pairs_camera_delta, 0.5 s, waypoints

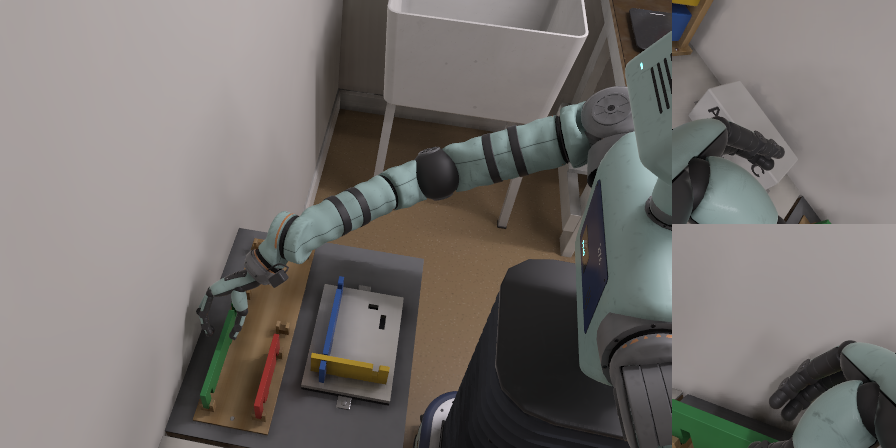R -194 181 1059, -14 98 17, -98 -16 9, 27, tips 13 19 105, 18 59 105, 4 60 105. L -7 318 736, -49 -58 65, 77 -64 1, 81, tips 13 10 103, 18 -89 104, 3 -89 105. Base. Camera 1032, 4 -64 -77

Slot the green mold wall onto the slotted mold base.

R: position x=-4 y=+32 z=+26 rotation rx=+0.2 ry=-0.3 rz=+0.8 grip=-1 thumb thumb_x=+0 thumb_y=+1 thumb_z=+0 middle middle_x=+0 middle_y=+0 middle_z=+0 | L: position x=+0 y=+0 z=+0 | base forward=+0 left=+0 turn_left=+0.0
